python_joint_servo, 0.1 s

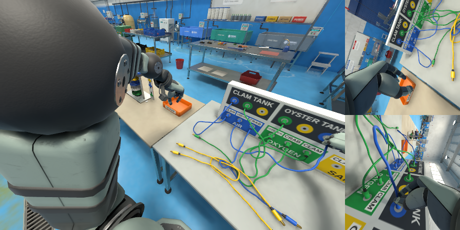R joints 130 42 27 72 -5 -32 -117, 678 -298 988, 69 -7 -72, 18 98 8, 0, tips 13 31 104, 14 45 106, 5 38 53, -8 36 47. L joints 170 -14 -39 114 -47 -24 -25, 465 278 1081, 9 19 -98, -91 41 -1, 11, tips 12 -23 105, 13 -56 105, 5 -36 62, -8 -34 55. Torso joints 628. Base. Head 35 41. Camera 121 47 1369, 61 43 -66, 57 -82 0
right.servo_j([2.273, 0.735, 0.477, 1.262, -0.079, -0.551, -2.047])
right.gripper.move(0.000)
right.move_thumb(0.013, 0.031, 0.104)
right.move_index(0.014, 0.045, 0.106)
right.move_middle(0.005, 0.038, 0.053)
right.move_ring(-0.008, 0.036, 0.047)
left.servo_j([2.975, -0.248, -0.680, 1.982, -0.817, -0.413, -0.436])
left.gripper.move(0.011)
left.move_thumb(0.012, -0.023, 0.105)
left.move_index(0.013, -0.056, 0.105)
left.move_middle(0.005, -0.036, 0.062)
left.move_ring(-0.008, -0.034, 0.055)
torso.move(0.628)
base.move(0.000, 0.000, 0.000)
head.move(0.610, 0.723)

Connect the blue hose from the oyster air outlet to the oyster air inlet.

right.servo_j([2.239, 0.721, 0.491, 1.207, -0.093, -0.569, -2.043])
right.move_thumb(0.018, 0.067, 0.083)
right.move_index(0.022, 0.009, 0.081)
right.move_ring(-0.008, 0.035, 0.047)
left.servo_j([2.969, -0.246, -0.677, 1.976, -0.816, -0.412, -0.432])
left.move_thumb(0.013, -0.022, 0.104)
